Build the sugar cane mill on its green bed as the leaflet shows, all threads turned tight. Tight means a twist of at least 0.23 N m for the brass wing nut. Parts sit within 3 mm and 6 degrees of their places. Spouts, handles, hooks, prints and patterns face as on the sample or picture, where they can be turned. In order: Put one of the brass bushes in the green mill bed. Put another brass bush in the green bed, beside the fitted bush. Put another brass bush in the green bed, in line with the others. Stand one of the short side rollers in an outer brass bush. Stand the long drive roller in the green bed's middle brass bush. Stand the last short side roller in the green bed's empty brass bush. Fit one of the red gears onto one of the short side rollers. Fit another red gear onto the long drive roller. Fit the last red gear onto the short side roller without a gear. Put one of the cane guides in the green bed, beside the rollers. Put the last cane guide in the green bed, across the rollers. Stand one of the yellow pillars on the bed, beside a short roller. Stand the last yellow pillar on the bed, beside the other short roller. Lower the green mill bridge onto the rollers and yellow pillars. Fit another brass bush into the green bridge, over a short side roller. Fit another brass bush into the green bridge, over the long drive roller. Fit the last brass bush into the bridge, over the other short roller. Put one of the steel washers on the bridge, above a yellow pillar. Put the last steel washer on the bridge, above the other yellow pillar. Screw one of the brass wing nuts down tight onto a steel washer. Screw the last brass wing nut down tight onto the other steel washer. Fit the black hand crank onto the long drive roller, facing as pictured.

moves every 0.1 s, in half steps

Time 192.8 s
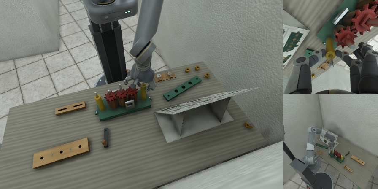C556 R503663371501599513415494552026t500474675i530594676m500522677r470599675e516526431

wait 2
Rt500505499m500492498
R500496500t500499500m500499500
R500484500t500498500m500501500
R500470500t500497500m500502500
R500452500t500497500m500503500
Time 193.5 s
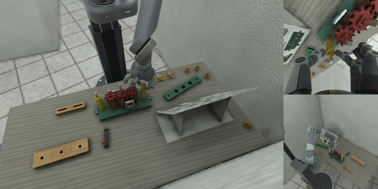C556 R503658371501599513415494552030t500471675i530594676m500524678r470599675e515523432

R500440500i500502499m500504500r500502499
R500446500t500498500i500516492m500504500r500513492
R500464500i500520489m500503500r500516490
R500482500t500499500m500502500r500516490
Rt500499500i500516489m500502500r500514489
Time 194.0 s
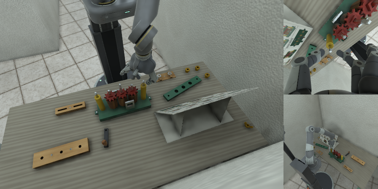C556 R503648371501599513415494552037t500469676i530613666m500529678r470615665e513516437

Rr500510492
Ri500509493r500507494
Rt500499500i500503497
Rt500491503i500497502m500509503r500497502
Rt500471507i500487510m500522505r500486511
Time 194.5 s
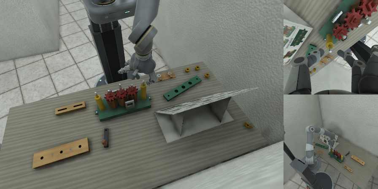C556 R503648371501599513415494552042t500467676i530622659m500532678r470623659e513517437

Rt500452504i500476516m500545503r500476516
Rt500449498i500473516m500546499r500473516
Rt500465495i500479511m500533496r500479511
Rm500519495
Rt500489496m500510497
